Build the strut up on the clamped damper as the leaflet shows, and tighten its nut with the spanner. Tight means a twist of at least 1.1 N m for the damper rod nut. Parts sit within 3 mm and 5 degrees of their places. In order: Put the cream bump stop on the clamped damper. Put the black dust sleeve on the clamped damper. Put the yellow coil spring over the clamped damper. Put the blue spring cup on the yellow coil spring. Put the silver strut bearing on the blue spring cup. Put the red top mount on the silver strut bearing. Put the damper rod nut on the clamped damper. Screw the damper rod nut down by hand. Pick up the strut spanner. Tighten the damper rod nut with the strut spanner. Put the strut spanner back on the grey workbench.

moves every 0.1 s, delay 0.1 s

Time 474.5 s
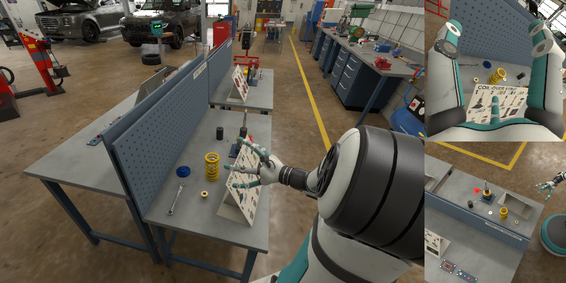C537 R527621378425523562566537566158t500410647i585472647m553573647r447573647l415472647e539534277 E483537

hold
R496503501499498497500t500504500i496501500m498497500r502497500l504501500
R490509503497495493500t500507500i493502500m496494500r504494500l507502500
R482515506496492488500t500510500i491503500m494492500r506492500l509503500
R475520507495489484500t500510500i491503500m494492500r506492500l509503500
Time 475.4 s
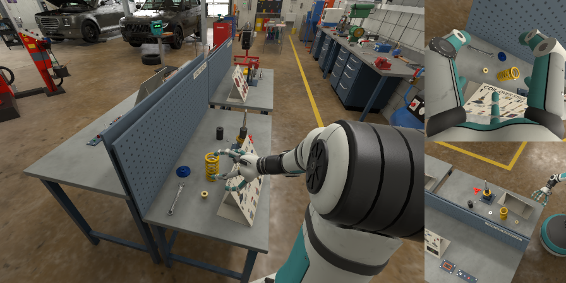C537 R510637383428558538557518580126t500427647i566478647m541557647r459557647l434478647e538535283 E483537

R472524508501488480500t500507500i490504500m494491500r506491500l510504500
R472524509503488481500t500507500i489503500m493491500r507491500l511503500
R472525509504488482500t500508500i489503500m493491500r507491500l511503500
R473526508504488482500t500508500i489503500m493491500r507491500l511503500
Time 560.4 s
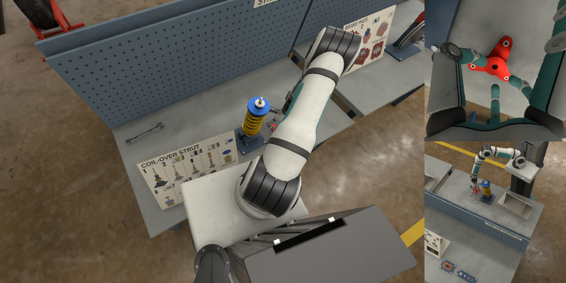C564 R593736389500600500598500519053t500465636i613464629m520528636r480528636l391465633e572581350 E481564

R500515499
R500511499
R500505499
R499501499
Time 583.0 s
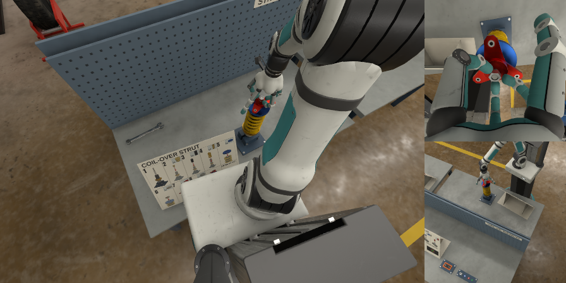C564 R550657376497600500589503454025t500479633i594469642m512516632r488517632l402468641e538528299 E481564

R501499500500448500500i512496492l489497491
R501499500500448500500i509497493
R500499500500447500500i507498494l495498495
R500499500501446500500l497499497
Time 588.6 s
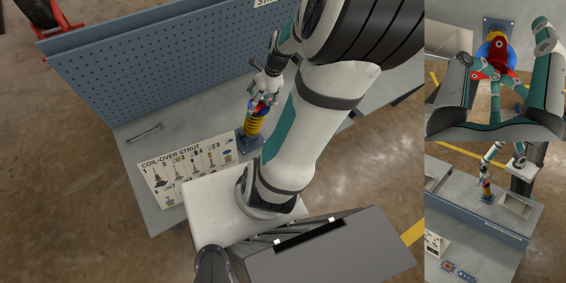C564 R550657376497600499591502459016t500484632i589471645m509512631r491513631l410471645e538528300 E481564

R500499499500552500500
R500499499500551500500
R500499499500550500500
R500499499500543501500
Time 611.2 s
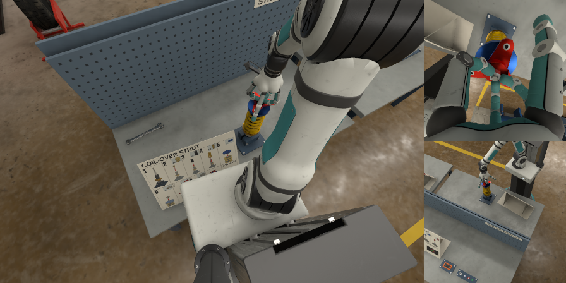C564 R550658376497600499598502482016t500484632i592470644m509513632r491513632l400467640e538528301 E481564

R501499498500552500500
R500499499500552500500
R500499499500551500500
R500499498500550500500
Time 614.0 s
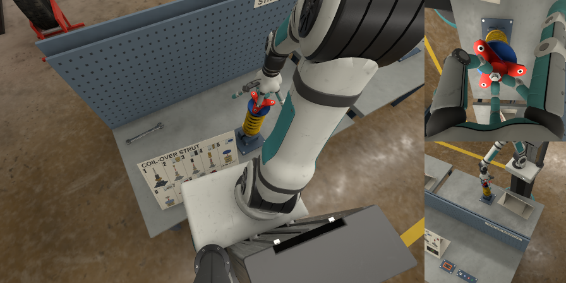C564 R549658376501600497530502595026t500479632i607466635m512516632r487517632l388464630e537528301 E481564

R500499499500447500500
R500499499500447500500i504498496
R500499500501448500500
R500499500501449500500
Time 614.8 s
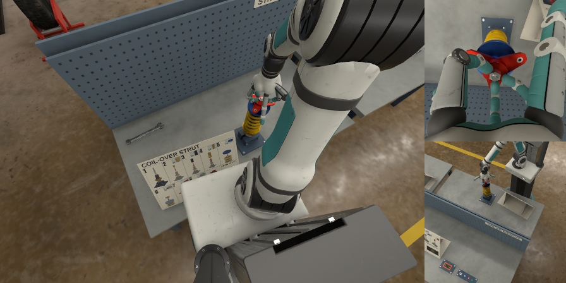C564 R549658376502600501404502529026t500479632i607465635m512516632r487517632l388464629e537528299 E481564

R501500499500486499500
hold
R500499500500500500500
hold
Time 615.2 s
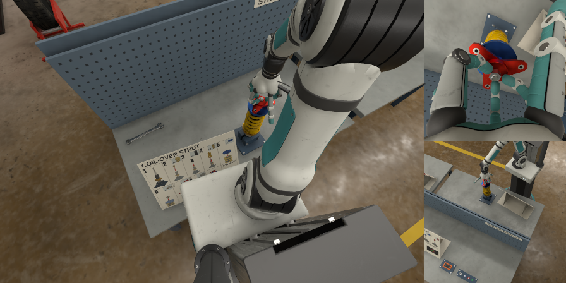C564 R549658376502600502400502508026t500479632i607465635m512516632r487517632l388464629e537528299 E481564

Ri506498494
R501500499500502500500t500504500m498497500r502497500
R501500499500505500500m497496500r503496500
R500499499500510500500t500504500
R500499499500514500500t500499500m498497500r503496500
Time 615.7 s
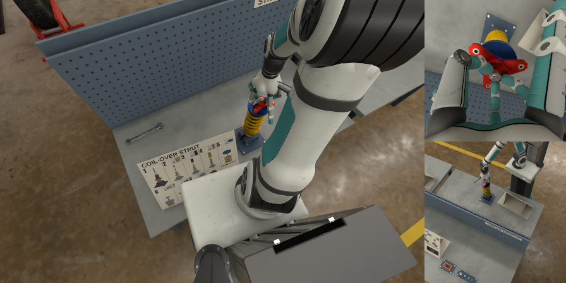C564 R549658376502600502401502511021t500482632i608465633m511515633r489515633l388464629e537528299 E481564

R500499500500526500500t500501499i504499496m499499499r501499499l501500501
R501500500500540500500t500505497i501500499m498497497r502497497l504501504
R501500500500548500500t500507495i498501502m496496495r503495495l506502505
R501499500500551501500i496502504l506502505
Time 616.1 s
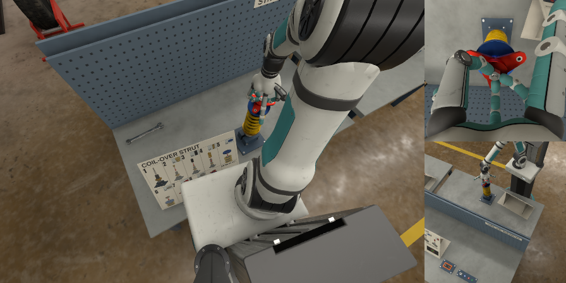C564 R549658376503600501413502549017t500483632i608465634m509512632r491514632l388464630e537528300 E481564

R501499500500552501500t500507496i495502504m496495496r503494496l506502505
R502499499500552500500l506502505
R502499499500552500500i496501502l506502504
R501499499500552500500i497501502m495495496l506502504
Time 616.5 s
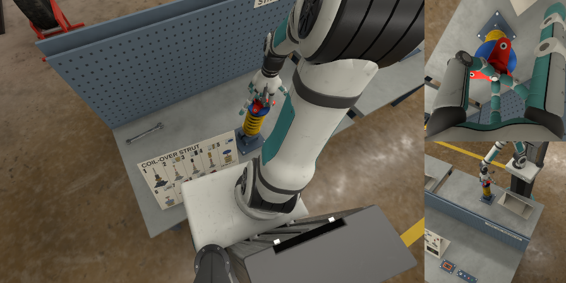C564 R549658376502600498474502597016t500484631i603467638m509512632r491514632l396466636e537528301 E481564

R502499499500553500500i496501502l506502504
R502499499500553501500i494502503l507502504
R502499499500554501500l507502504
R502499499500555500500i494502503m495495495
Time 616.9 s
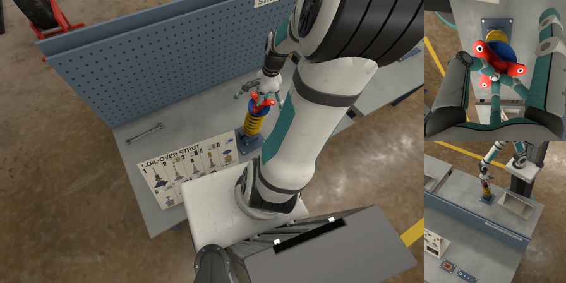C564 R550658376500600497552502586016t500484632i597469641m509512632r491514632l403468641e538528301 E481564

R501499498500555500500i494502503l504502502
R501499498500554500500
R501499498500553500500
R501499498500552500500l502500501
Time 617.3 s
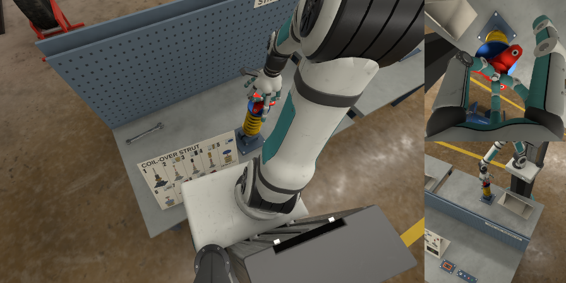C564 R550658376498600498598502519016t500484632i590471645m509512632r491514632l409471644e538528301 E481564

R501499498500552500500
R500499498500552500500
R500499498500551500500
R501500499500551500500m492496495r501496498
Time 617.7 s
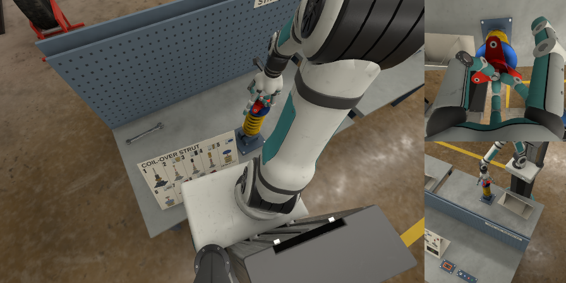C564 R549658376497600500582502443015t500484632i589471645m511512632r492513631l411471645e538528300 E481564

R501501499500550500500
R500501498500550501500
R499501499500537500500m494497496r500493497
R499501499500516500500r498491496
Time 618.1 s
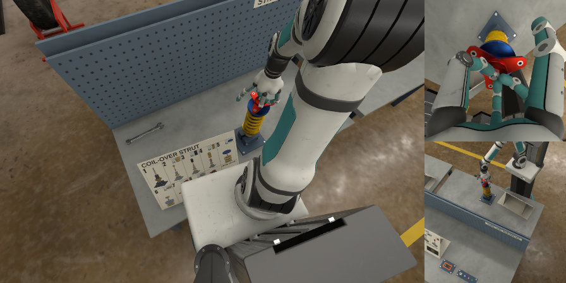C564 R550657376497600502519503402016t500484632i589471645m509512632r495516632l411471645e537528299 E481564

R499502499500504500500
Rt500507495r496489496
Rt500506496r498490496
Rt500503498m497498498r499496498
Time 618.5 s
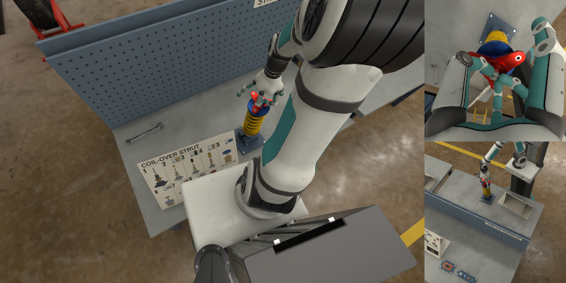C564 R550657376498600503504503400016t500484631i589471645m509512632r496517632l411471645e537528298 E481564

R499501499t500500501m501500500r500501500
R499500499t500499500
Rm501501500r499501500
R499498499t500498500m500502500r499501500
R500496499t500498500m501502500r498502500
R500493499t500497500i502499499m502503500r498502500l498500499
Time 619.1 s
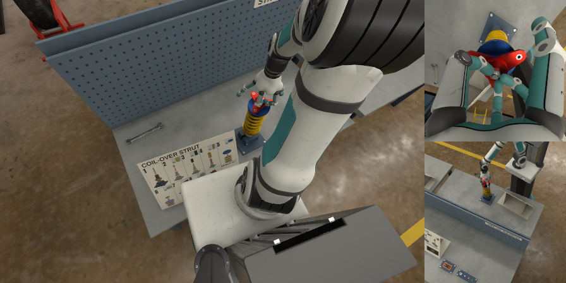C564 R549657375498600502504503400019t500482631i589471645m510513632r495518632l411471645e537528298 E481564

R501490499t500498501i512496493m502503501r496501501l488496493
R501492500i516495491m501503501r495499501l484495490
Rt500499501i515495490l485495490
Ri512496491r497499500l488496491
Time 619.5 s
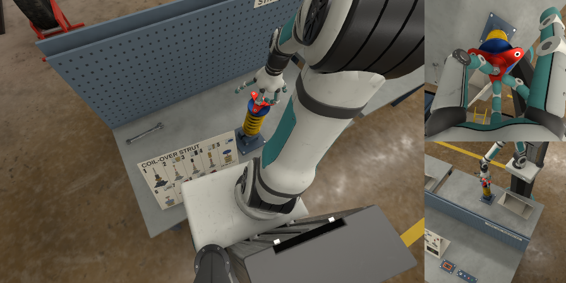C564 R550654376498600503505503400025t500480632i602467638m512516632r490518633l399467638e537527296 E481564

R500500499i508497493r498499500l491497493
R500499499i506498495l494498495
R496493499501497500500t500496500m502503500r497502500
R489484500504492499500m503504500r497503500
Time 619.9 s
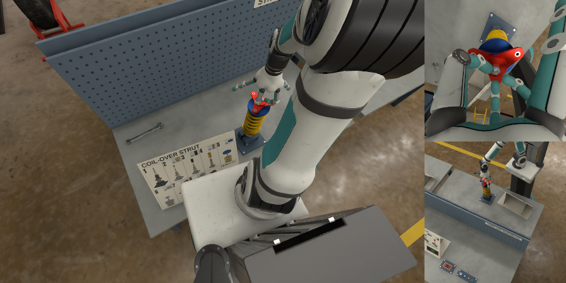C564 R549653376498600503506503400027t500478633i612463630m512517632r487517633l388463630e536527295 E481564

R479483501507485498500r498503500l499500499
R468490502509480498500
R459498503511476498500
R453503504512472498500
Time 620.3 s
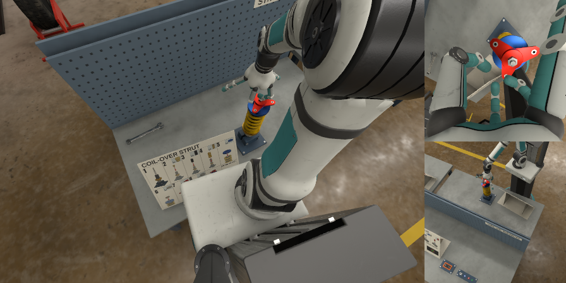C564 R535648377499599516535515408034t500475632i613463629m515520632r485520633l387463629e534525286 E481564

R451507504512471498500
R451511504513471497500
R452514504514471497500
R452516504513471498500
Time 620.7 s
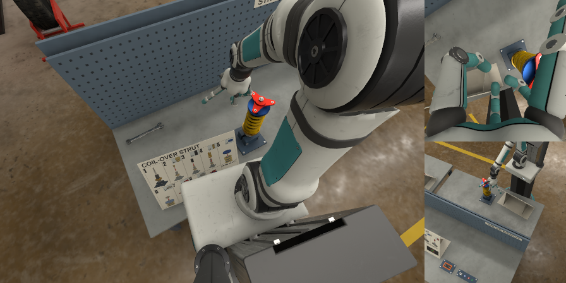C564 R516652379494595531568526432034t500475633i613463629m515521632r485520633l387463629e533525284 E481564

R452517504513471497500
R452519504514471496500
R452521504514471495500
R452523504513472495500
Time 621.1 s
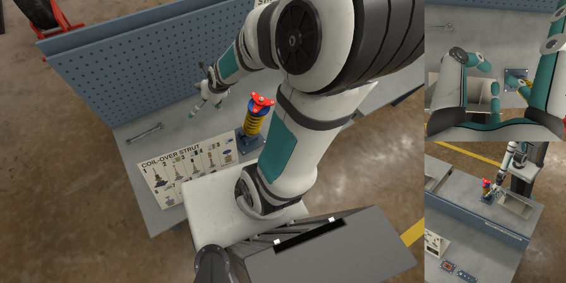C564 R494660382484588544592530474034t500475633i613463629m515521632r485520633l387463629e529526291 E481564

R451524503513473495500
R451525502513472494500
R452526502512472493500
R454526502511473492500
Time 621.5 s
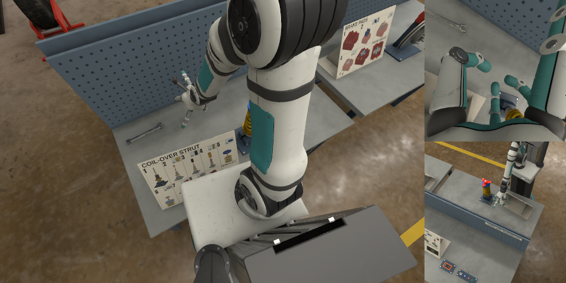C564 R473671384472581551596521519034t500475633i613463629m515521632r485520633l387463629e519531305 E481564

R456528502510473490500
R457529502509472489500
R458530502508472488500
R459530502507473486500
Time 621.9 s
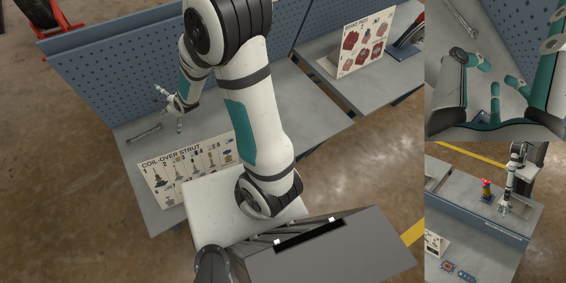C564 R453683385464580549581501559034t500475633i613463629m515521632r485520633l387463629e505540317 E481564

R460531502505473485500
R461531501503472484500
R463530500502472484500
R464530500501473484500
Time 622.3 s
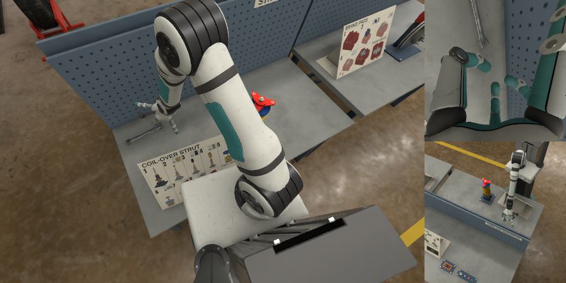C564 R433699385466586537542479588034t500475633i613463629m515521632r485520633l387463629e488556326 E481564

R465530500499474484500
R466530499498473484500
R468529498497473484500
R469530497496473484500
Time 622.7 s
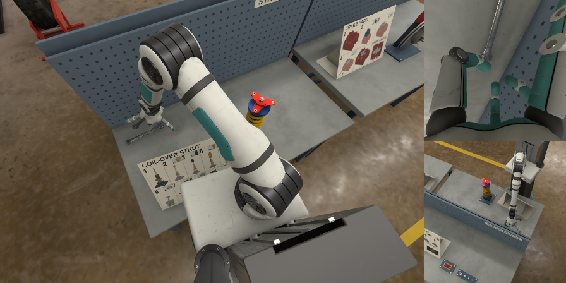C564 R420712385475594524502475597034t500475633i613463629m515521632r485520633l387463629e480567329 E481564

R471529498495474484500
R473528498494475486500
R476525498494477488500
R482520498494482491500
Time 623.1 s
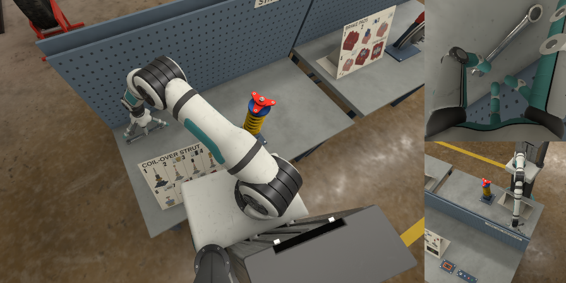C564 R407725384491599509460488591034t500475633i613463629m515521632r485520633l387463629e470587332 E481564

R489513498496489494500
R495505499499495498500
hold
hold
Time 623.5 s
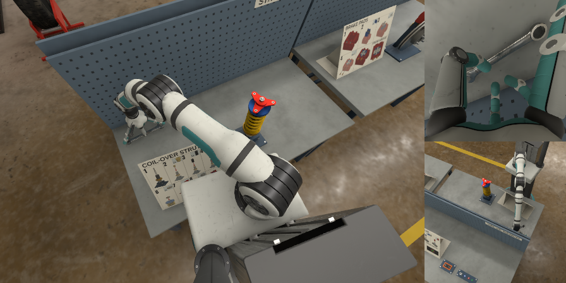C564 R403731383498600504446496584034t500475633i613463629m515521632r485520633l387463629e466602332 E481564

hold
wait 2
R502498500
hold
hold
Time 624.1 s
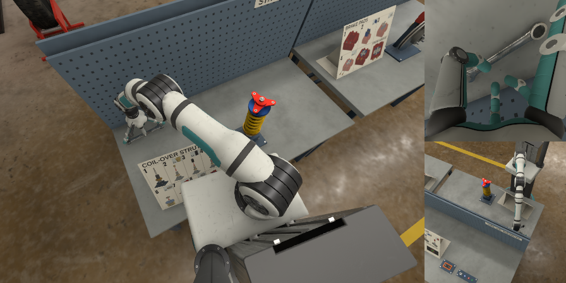C564 R403730383498600504446495584034t500475633i613463629m515521632r485520633l387463629e466601332 E481564

hold
R501504499500499500500
R501511499
R501518499499499500500
R500521500
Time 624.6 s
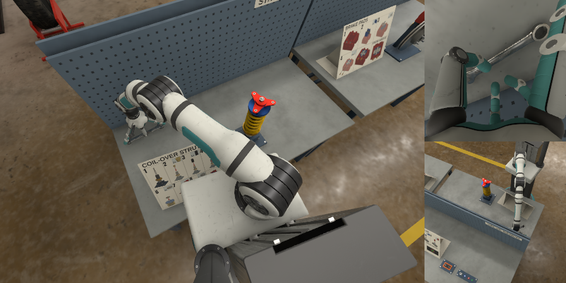C564 R403733383498600504446496584034t500475633i613463629m515521632r485520633l387463629e466604332 E481564

R501520500500499500500
R501517500
R501514500
R501511500
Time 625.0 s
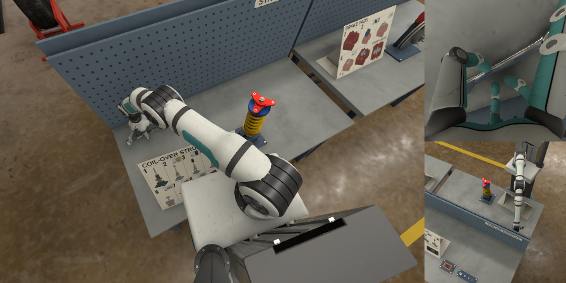C564 R403742383498600503445497583034t500475633i613463629m515521632r485520633l387463629e465613333 E481564

R501506500
R501501499
R501500499t500499501
hold
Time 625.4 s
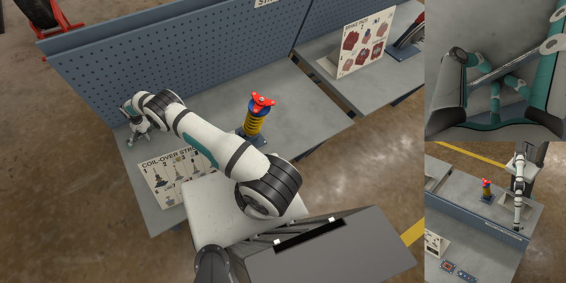C564 R403745384498600503444497583034t500476632i613463629m515521632r485520633l387463629e465617333 E481564

Rt500501501m499499500r501498500
Rt500504501m497496500r503496500
Rr503496500
Rt500503501m497496500r503496500
Rt500503501m497496500r503496500
Rt500503501m497496500r503496500
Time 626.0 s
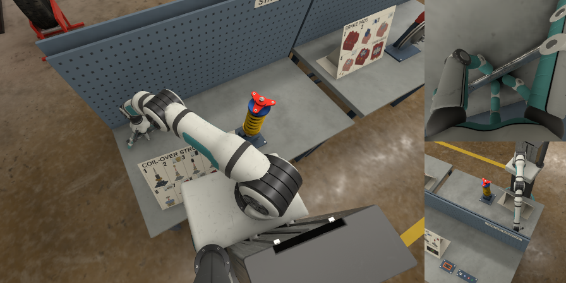C564 R403745384498600503445497583024t500480632i613463629m512517633r488516633l387463629e465617333 E481564

Rt500498501m497496500r503496500
Rt500499500m500499499r500499499
Rt500505497i499500501m498496496r503496496l503501502
Rt500511493i496501504m495493493r505493493l506502505
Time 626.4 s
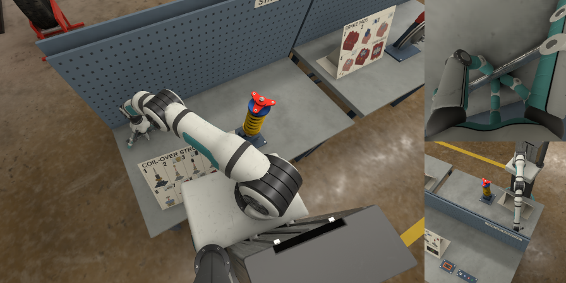C564 R403745384498600503445496583019t500481632i613463629m510514633r491513633l387463629e465617333 E481564

Rt500513491i493502506m493490492r507490492l506502505
Ri493502506m494491493l506502505
Rt500511493i494502505m496491495r504491494l506502505
Rt500508495i494502505m498493496r502493495l506502505
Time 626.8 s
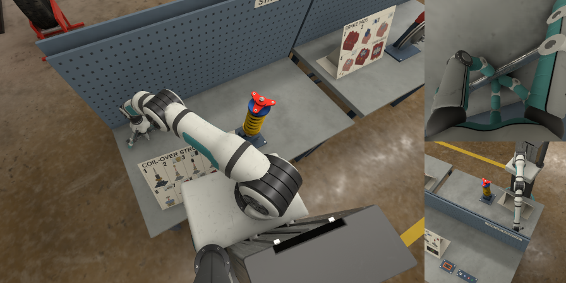C564 R403745384498600503445497583014t500484630i609464633m508513631r493512631l391465632e465617333 E481564

Rt500506497i494502505m500495497r501494497l506502505
Rt500503499i495502504m501497499r499496499
Rt500501500i497501502m503498500r498498500l506502505
Ri499500501
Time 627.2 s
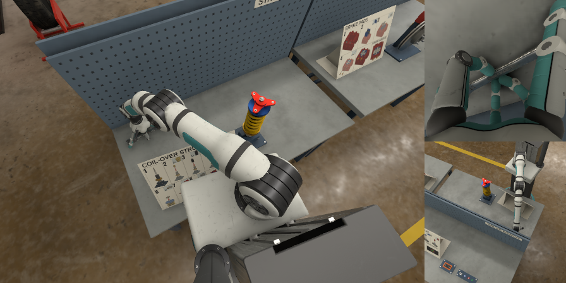C564 R403745384498600503445497583015t500483631i608465634m508513632r492513632l392465633e465617333 E481564

Rt500502499i501500499l504501503
Rl502501502
Ri501500499
Rr498497499l501500501
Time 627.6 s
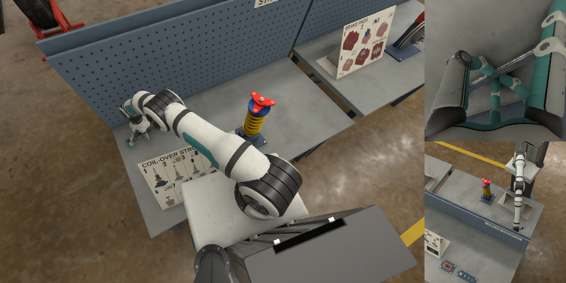C564 R403745384498600503445497583016t500483632i607465634m509513632r492513632l392465634e465617333 E481564

Rl499500499
R501498499
R501495499
R501492500
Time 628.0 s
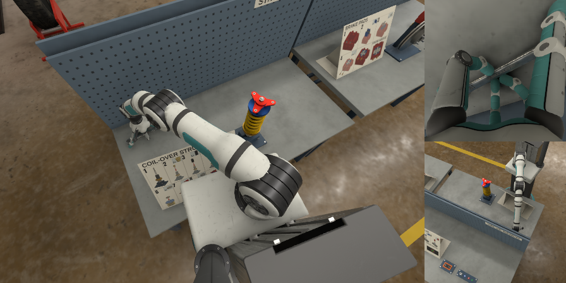C564 R403745384498600503444497583016t500483632i607465635m509513632r491512632l393465634e465616333 E481564

R501489500t500504498m501497499r500497499
R501488499
R501489499
hold
